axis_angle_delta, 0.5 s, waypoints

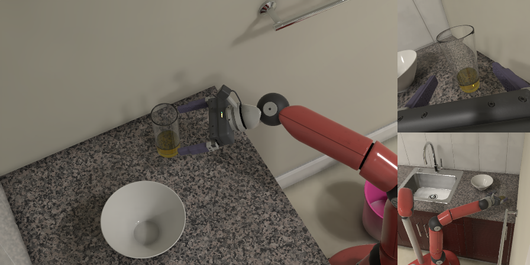R 636 -15 85, 89 32 -32, 33 -94 0, 110. Camera 283 784 1417, 20 -51 -84, -95 -32 -3

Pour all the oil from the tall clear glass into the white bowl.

position: 5.2 1.7 -1.9; rotation: 0.15 0.41 -0.90 0.5; gripper: 8.4
